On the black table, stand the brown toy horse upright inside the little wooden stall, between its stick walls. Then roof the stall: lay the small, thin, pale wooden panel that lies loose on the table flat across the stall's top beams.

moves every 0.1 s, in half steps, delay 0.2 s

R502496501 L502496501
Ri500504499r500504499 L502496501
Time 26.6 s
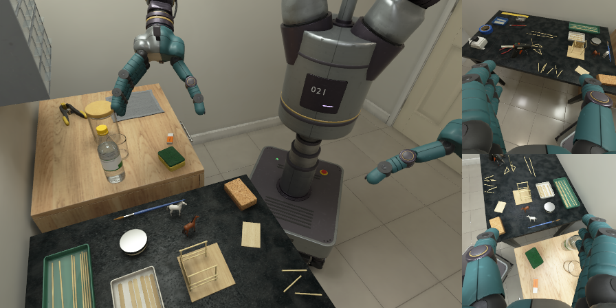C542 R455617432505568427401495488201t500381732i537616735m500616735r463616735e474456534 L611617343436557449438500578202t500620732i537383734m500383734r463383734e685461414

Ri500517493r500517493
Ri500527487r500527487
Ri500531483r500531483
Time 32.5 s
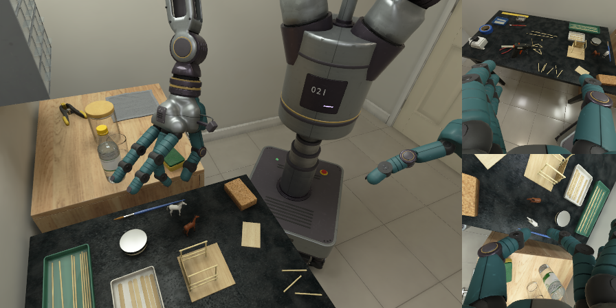C542 R470651394490591460434464434039t500465732i537664706m500532734r463664706e473476487 L611617343436557449438500578202t500620732i537383734m500383734r463383734e685461414

R514506484
R530516468
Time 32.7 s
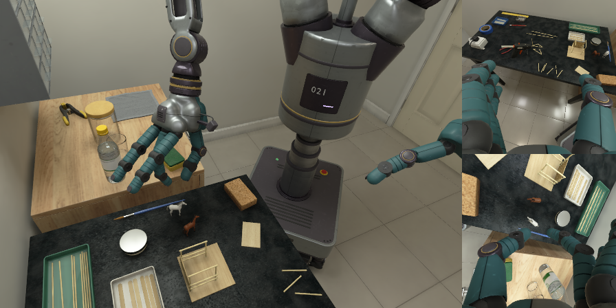C542 R470651394490591460434464434039t500465732i537664706m500532734r463664706e473476487 L611617343436557449438500578202t500620732i537383734m500383734r463383734e685461414

R549528448500502500500
R556536436499504502500e508554435
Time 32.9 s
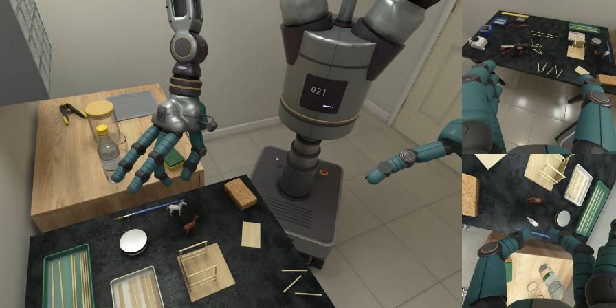C542 R471651393490591460434464434039t500465732i537664706m500532734r463664706e473476486 L611617343436557449438500578202t500620732i537383734m500383734r463383734e685461414

R557546439e506564435
R546552449499502502500e499570445
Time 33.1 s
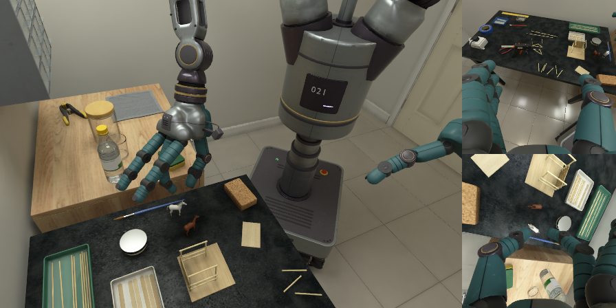C542 R475654388490591461433465434039t500465732i537664706m500532734r463664706e474480481 L611617343436557449438500578202t500620732i537383734m500383734r463383734e685461414

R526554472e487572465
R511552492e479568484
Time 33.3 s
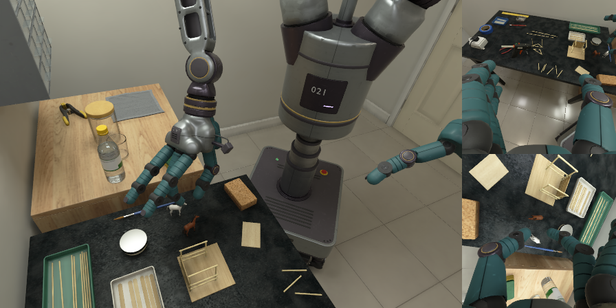C542 R481659381489591461433465435039t500465732i537664706m500532734r463664706e475486474 L611617343436557449438500578202t500620732i537383734m500383734r463383734e685461414

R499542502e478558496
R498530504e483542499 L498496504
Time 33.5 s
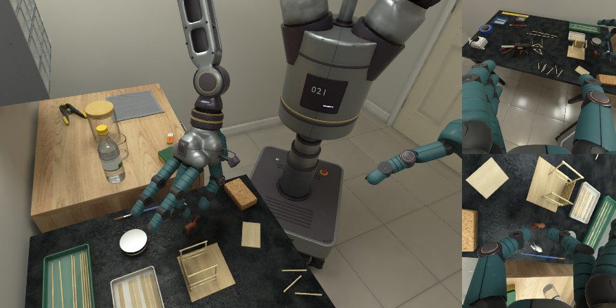C542 R485665377489592462432465435039t500465732i537664706m500532734r463664706e475492469 L611617343436557449438500578202t500620732i537383734m500383734r463383734e685461414

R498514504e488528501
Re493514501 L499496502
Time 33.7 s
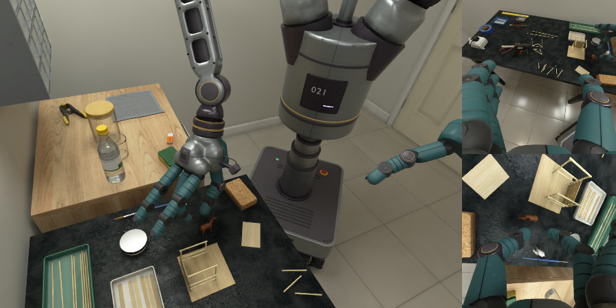C542 R485670377489592462432464435039t500465732i537664706m500532734r463664706e473497469 L611617343436557449438500578202t500620732i537383734m500383734r463383734e685461414

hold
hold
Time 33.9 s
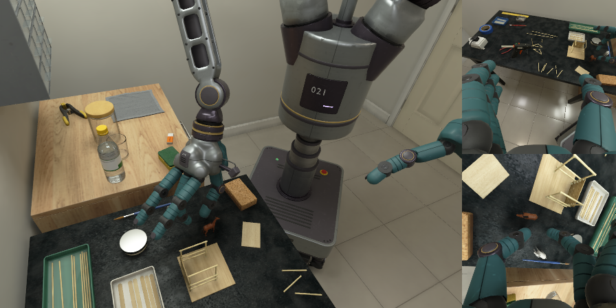C542 R485673377489591461433464435039t500465732i537664706m500532734r463664706e472500469 L611617343436557449438500578202t500620732i537383734m500383734r463383734e685461415

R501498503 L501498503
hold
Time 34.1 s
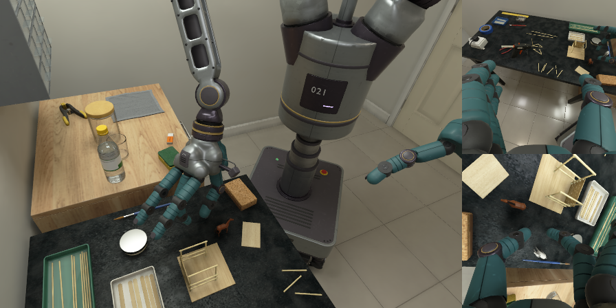C542 R485673377489591461432464436039t500465732i537664706m500532734r463664706e471500469 L611617343436557449438500578202t500620732i537383734m500383734r463383734e685461414

R506488501
R518470500
R536450499500504500500
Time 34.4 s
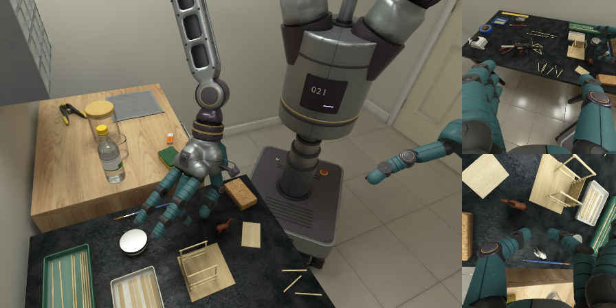C542 R485673377489591461432464436039t500465732i537664706m500532734r463664706e471500469 L611617343436557449438500578202t500620732i537383734m500383734r463383734e685461414

R556440498502508501500e531458486
R575448495502518501500
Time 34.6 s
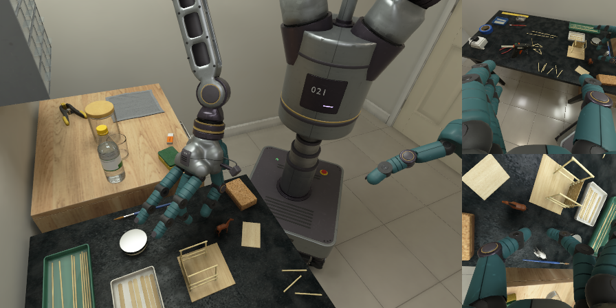C542 R486670377489591460432464436039t500465732i537664706m500532734r463664706e472498470 L611617343436557449438500578202t500620732i537383734m500383734r463383734e685461414

R588468495502528501500
R586496496500532500500
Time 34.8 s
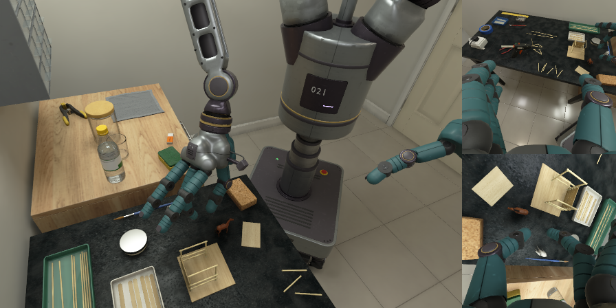C542 R491664377488591461431464438039t500465732i537664706m500532734r463664706e474494469 L611617343436557449438500578202t500620732i537383734m500383734r463383734e685461414

R573520494500528500500
R548540496500518500500
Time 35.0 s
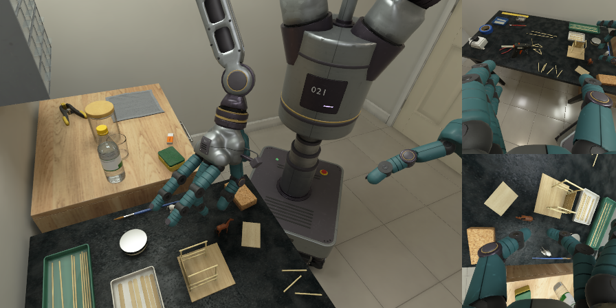C542 R500660376484591462425464445039t500465732i537664706m500532734r463664706e478492466 L611617343436557449438500578202t500620732i537383734m500383734r463383734e685461414

R522548501e504556469
R505546504501500498500e492552485
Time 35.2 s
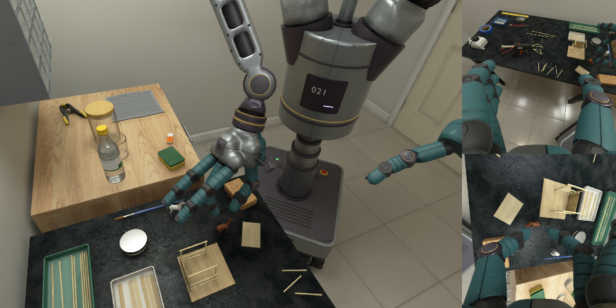C542 R507662375480591464419464454039t500465732i537664706m500532734r463664706e481495461 L611617343436557449438500578202t500620732i537383734m500383734r463383734e685461414

R498534504 L498496504
R498520504
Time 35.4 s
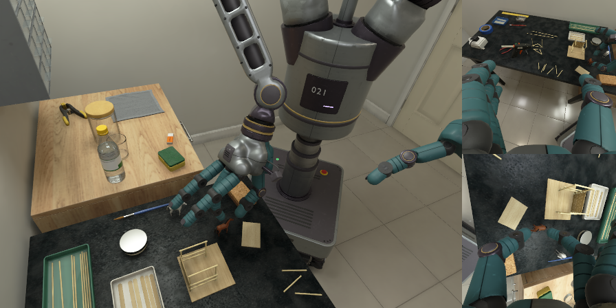C542 R510668375478591465418463457039t500465732i537664706m500532734r463664706e482501457 L611617343436557449438500578202t500620732i537383734m500383734r463383734e685461414

hold
hold
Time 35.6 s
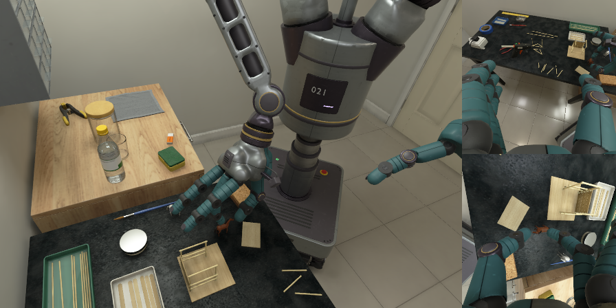C542 R510672375478591466417464456039t500465732i537664706m500532734r463664706e482505456 L611617343436557449438500578202t500620732i537383734m500383734r463383734e685461414

hold
R499498502
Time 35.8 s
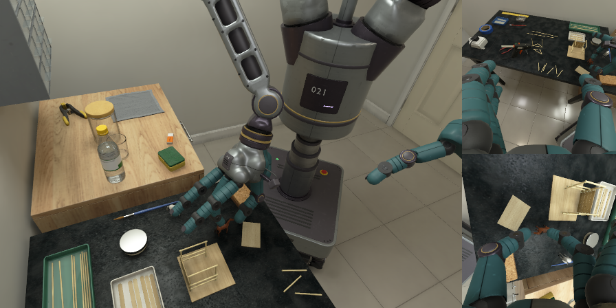C542 R510673375479591466418464456039t500465732i537664706m500532734r463664706e481506456 L611617343436557449438500578202t500620732i537383734m500383734r463383734e685461414

L499496502
R497498501
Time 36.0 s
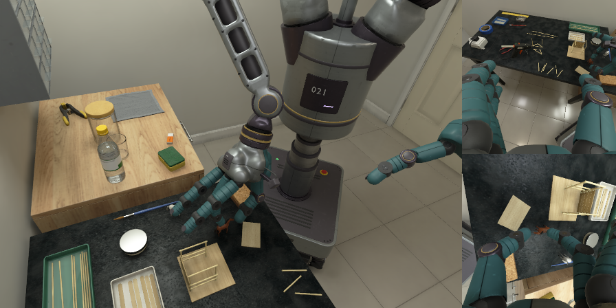C542 R510673375479591465418464456039t500465732i537664706m500532734r463664706e481505456 L611617343436557449438500578202t500620732i537383734m500383734r463383734e685461414

hold
hold
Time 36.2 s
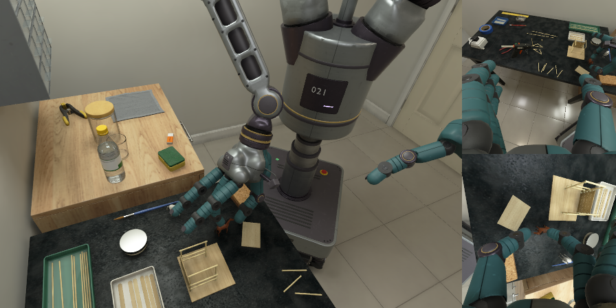C542 R510673375479591465417464456039t500465732i537664706m500532734r463664706e481506456 L611617343436557449438500578202t500620732i537383734m500383734r463383734e685461414

hold
Rt500505500m500495500
Rt500511500m500489500
Rt500512500m500488500
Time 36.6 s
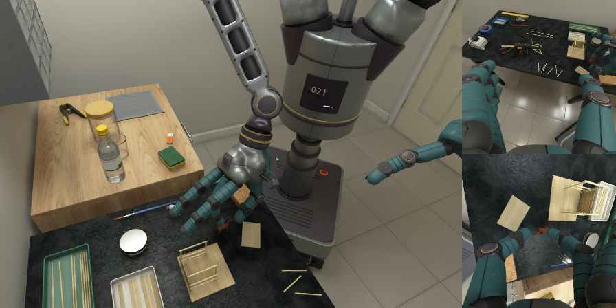C542 R510673375479591465417464456039t500465732i537664706m500532734r463664706e481506456 L611617343436557449438500578202t500620732i537383734m500383734r463383734e685461414

Rt500502499i500499501m500497499r500499501
Rt500503499i500492507m500496498r500492507
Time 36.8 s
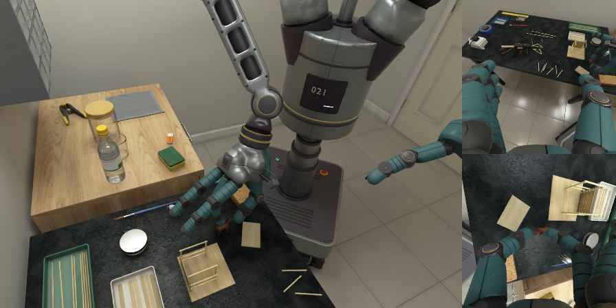C542 R510673375479591465417464456030t500469732i537664706m500528735r463664706e481506456 L611617343436557449438500578202t500620732i537383734m500383734r463383734e685461414

Rt500503499i500490508m500496498r500490508
Ri500490508r500490508
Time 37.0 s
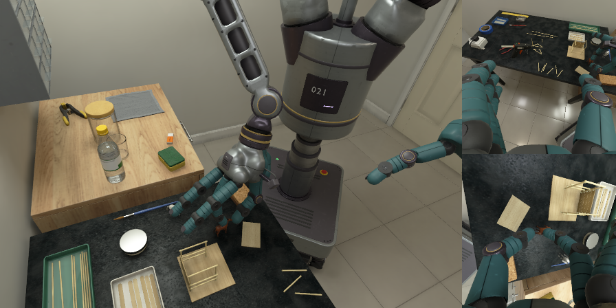C542 R510673375479591465417464456020t500474732i537664706m500523735r463664706e481506456 L611617343436557449438500578202t500620732i537383734m500383734r463383734e685461414

Ri500490507r500490507
Ri500492506r500492506
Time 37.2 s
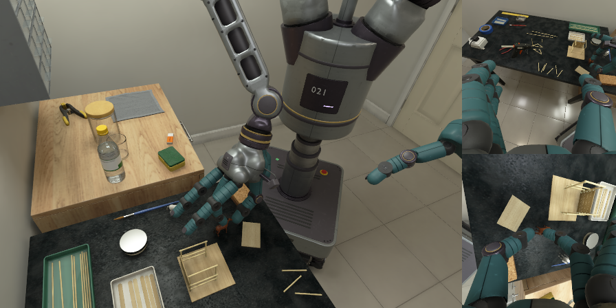C542 R510673375479591465417464456019t500474731i537658712m500522733r463658712e481506456 L611617343436557449438500578202t500620732i537383734m500383734r463383734e685461414

Ri500494504r500494504
Ri500496503r500496503
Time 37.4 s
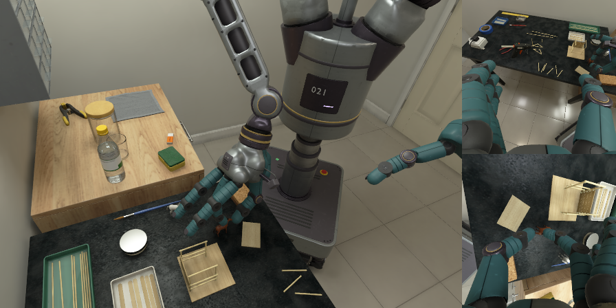C542 R510673375479591465417464456018t500475731i537652716m500522734r463652716e481506456 L611617343436557449438500578202t500620732i537383734m500383734r463383734e685461414

hold
hold
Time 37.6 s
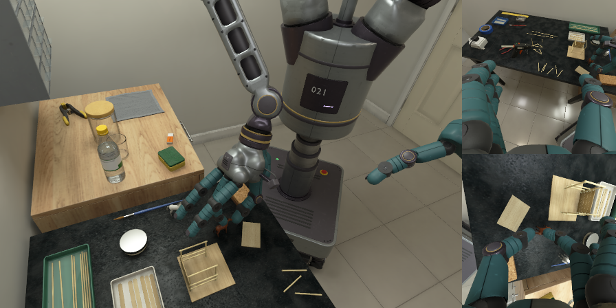C542 R510673375479591465417464456018t500475731i537648719m500522734r463648719e481506456 L611617343436557449438500578202t500620732i537383734m500383734r463383734e685461414

hold
R501496503
hold
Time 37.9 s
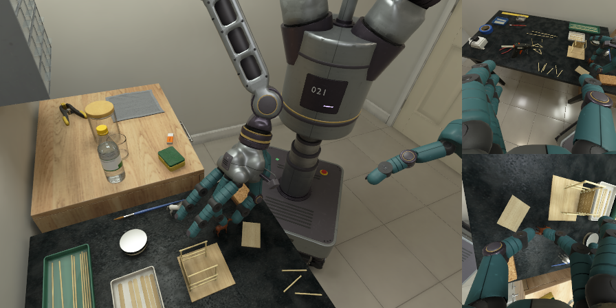C542 R510673375479591465417464456018t500475731i537645721m500522734r463645721e481506456 L611617343436557449438500578202t500620732i537383734m500383734r463383734e685461414

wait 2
R498476504t500503499i500497502m500494499r500497502
R498450504i500493504r500493504
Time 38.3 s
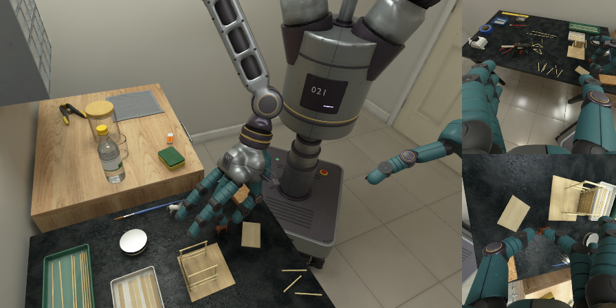C542 R510673375479591465418464456018t500475731i537645721m500522734r463645721e481506456 L611617343436557449438500578202t500620732i537383734m500383734r463383734e685461414

R499420502499502502500t500504499i500491505m500494498r500491505
R501404498498504504500i500492505r500492505e518430517
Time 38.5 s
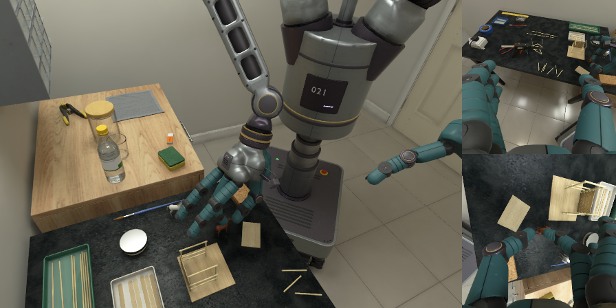C542 R510672375479591465418464456018t500475731i537645721m500522734r463645721e481504456 L611617343436557449438500578202t500620732i537383734m500383734r463383734e685461414

R496398480500508504500i500494503r500494503e525432512
R487408457499510506500i500496502r500496502e531448499
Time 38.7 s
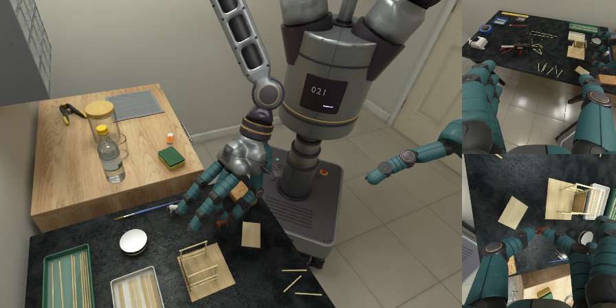C542 R510664375478591465418464457018t500475731i537639725m500521734r463639725e482498458 L611617343436557449438500578202t500620732i537383734m500383734r463383734e685461414

R478438424498510508500e536482475
R471474402498512508500e536520455
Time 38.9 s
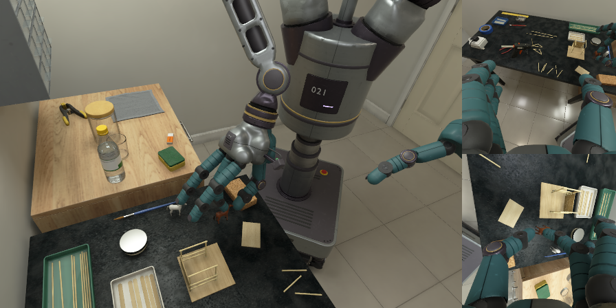C542 R509654374476590464417462459017t500475731i537635727m500521734r463635727e484490461 L611617343436557449438500578202t500620732i537383734m500383734r463383734e685461414

R469498395498510508500i500498501m500494498r500498501e532544446
R473508406497508507500
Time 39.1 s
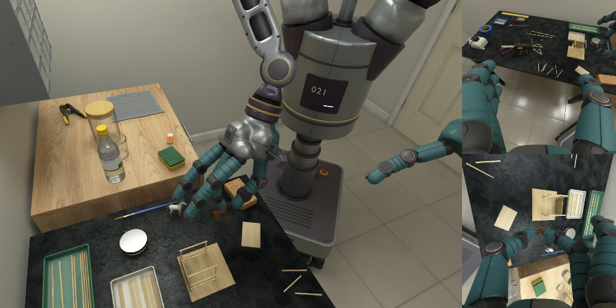C542 R507647367473589465417460462017t500475731i537633728m500522734r463633728e487486459 L611617343436557449438500578202t500620732i537383734m500383734r463383734e685461414

R480518440
R490526473
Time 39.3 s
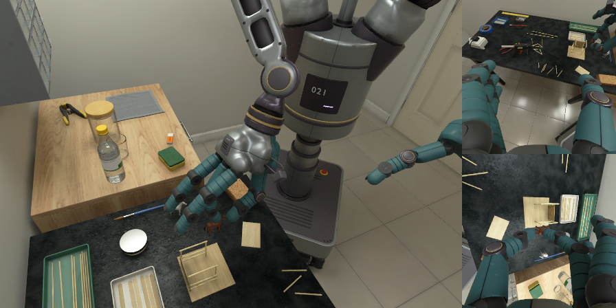C542 R504647355470589466416458465017t500475731i537633728m500521734r463633728e491490454 L611617343436557449438500578202t500620732i537383734m500383734r463383734e685461414

R494520495494500504500
hold
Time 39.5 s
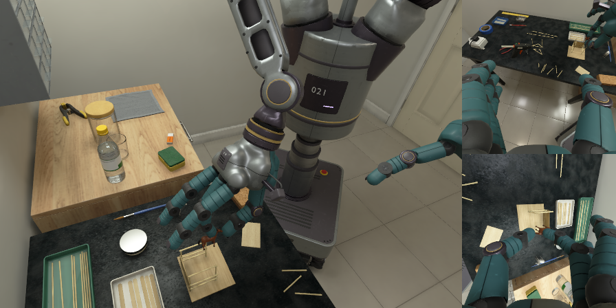C542 R502649348468589467416457467017t500475731i537632729m500521734r463632729e493495450 L611617343436557449438500578202t500620732i537383734m500383734r463383734e685461414

hold
R501498503
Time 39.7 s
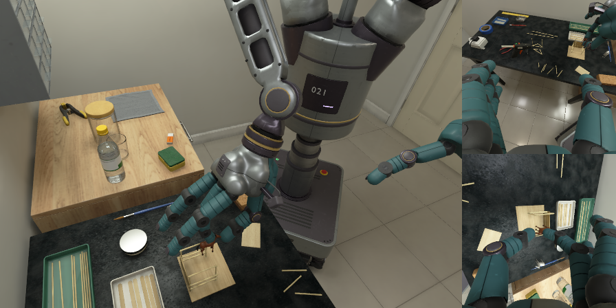C542 R501652347467588467416456468017t500475731i537631729m500521734r463631729e494497448 L611617343436557449438500578202t500620732i537383734m500383734r463383734e685461414

hold
hold
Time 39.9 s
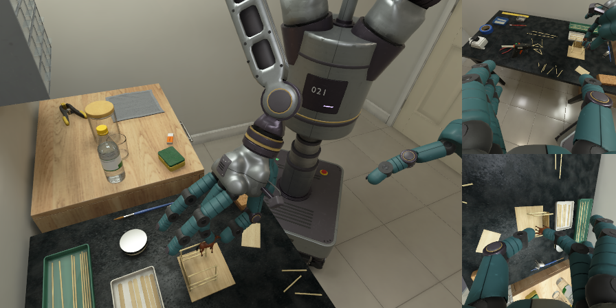C542 R501652347466588465417455468017t500475731i537631729m500521734r463631729e494497448 L611617343436557449438500578202t500620732i537383734m500383734r463383734e685461414

R496512500
R494532499498502504500
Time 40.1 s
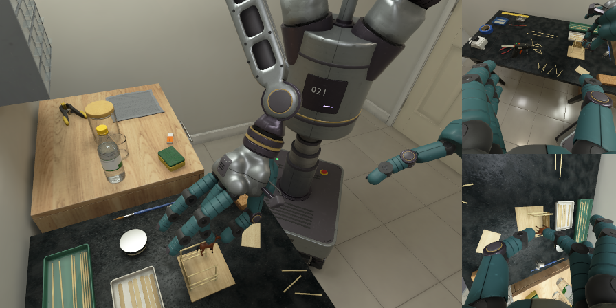C542 R502652347466587465417455468017t500475731i537631729m500521734r463631729e494497448 L611617343436557449438500578202t500620732i537383734m500383734r463383734e685461414

R490552498499502506500
R489560495498502508500
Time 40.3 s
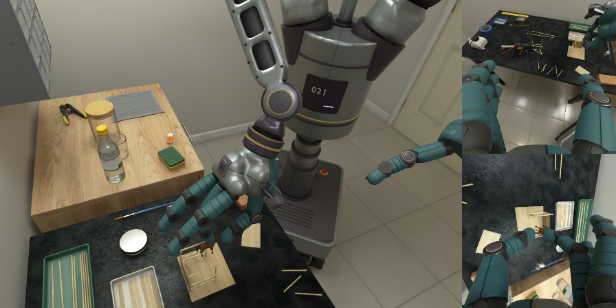C542 R501653346466587465417455468017t500475731i537631729m500521734r463631729e494498448 L611617343436557449438500578202t500620732i537383734m500383734r463383734e685461414

R489556495
R493548497496500503500e501554483
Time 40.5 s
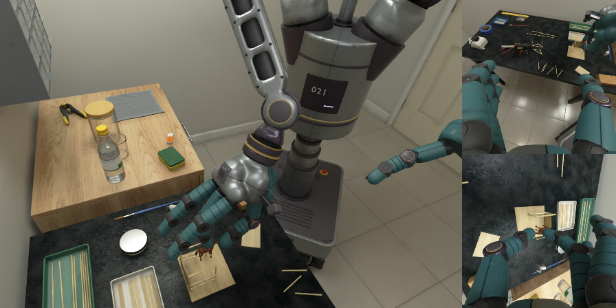C542 R501658346464587466417453469017t500475731i537631729m500521734r463631729e495502445 L611617343436557449438500578202t500620732i537383734m500383734r463383734e685461414

R491536500496500503500
R493530501
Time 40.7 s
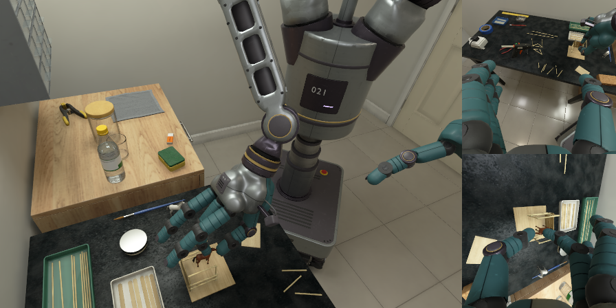C542 R499665345462586466418452469017t500475731i537631729m500521734r463631729e496508442 L611617343436557449438500578202t500620732i537383734m500383734r463383734e685461414

R496522500
R499516502
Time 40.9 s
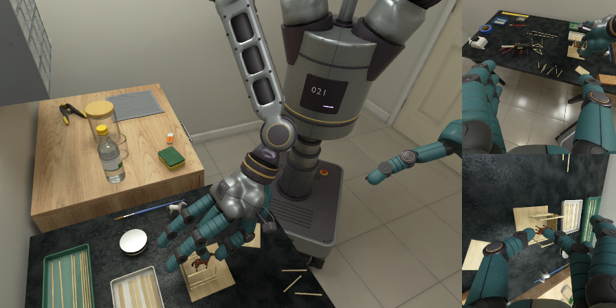C542 R498670345461585465418451470017t500475731i537631729m500521734r463631729e496512441 L611617343436557449438500578202t500620732i537383734m500383734r463383734e685461414

hold
hold
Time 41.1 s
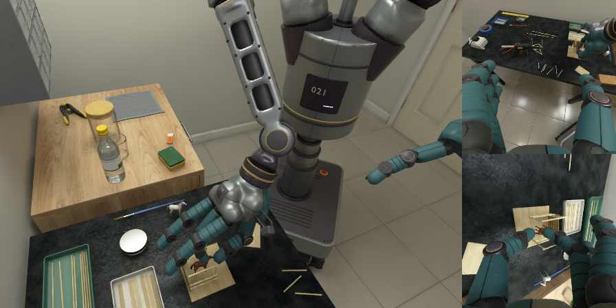C542 R498672344461585465418451470017t500475731i537631729m500521734r463631729e496514441 L611617343436557449438500578202t500620732i537383734m500383734r463383734e685461415

hold
hold
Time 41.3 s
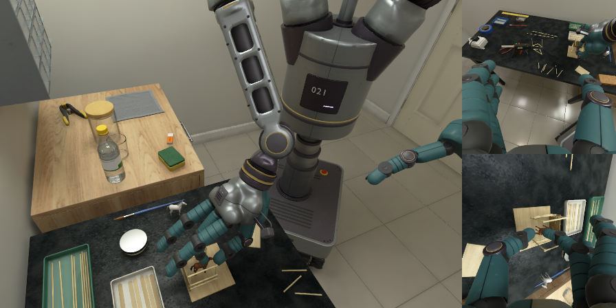C542 R498673344461585465418450470017t500475731i537631729m500522734r463631729e496515440 L611617343436557449438500578202t500620732i537383734m500383734r463383734e685461414

Rt500502499m500497499
Rt500499500m500499500
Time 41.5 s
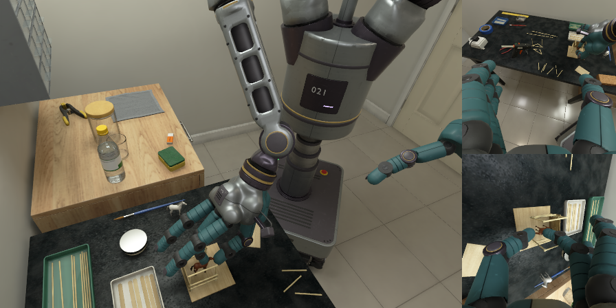C542 R498673344461585465418450470019t500475731i537631729m500522734r463631729e496515441 L611617343436557449438500578202t500620732i537383734m500383734r463383734e685461414

Rm500501500
Rt500498500m500502500
Rt500498500m500503500
Rt500497500m500503500
Rt500492500i500514492m500508500r500514492
